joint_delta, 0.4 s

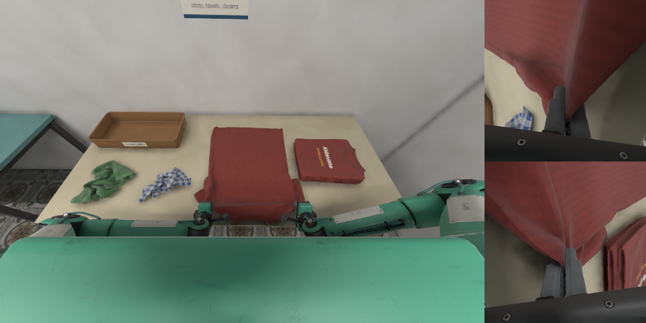R joints 53 53 -124 124 -20 -75 27, 388 -249 858, 71 -1 -70, 70 0 71, 3. L joints 28 43 -94 121 -20 -80 6, 390 149 855, 71 1 -70, -70 1 -71, 3. Torso joints 806. Base. Head 0 55. Camera 126 -1 1586, 57 0 -82, 0 -100 0

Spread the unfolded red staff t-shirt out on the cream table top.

R479482496462484509522497 L485491495462482524518498 T501 B500500500
